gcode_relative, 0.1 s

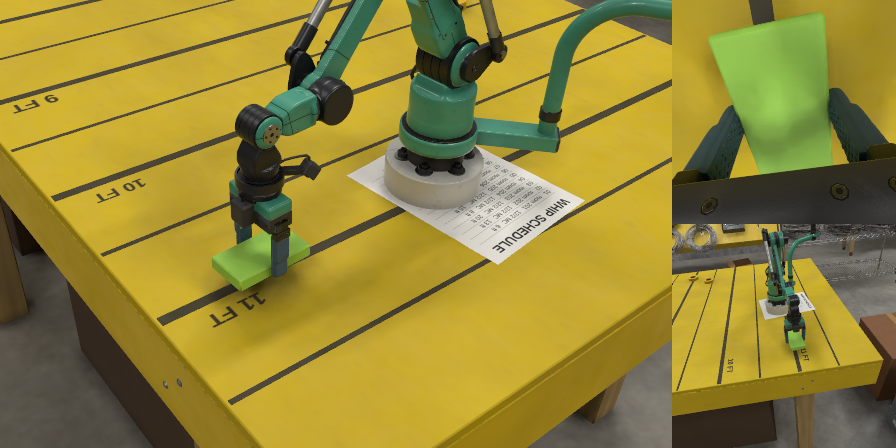R 262 -202 45, 0 0 -100, 64 77 0, 59. Camera 1029 -29 696, -79 -9 -61, -14 99 4

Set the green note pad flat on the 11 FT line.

G91 G1 X-1.7 Y-0.3 Z-8.6 A0.0 B0.0 C0.0 S49.2
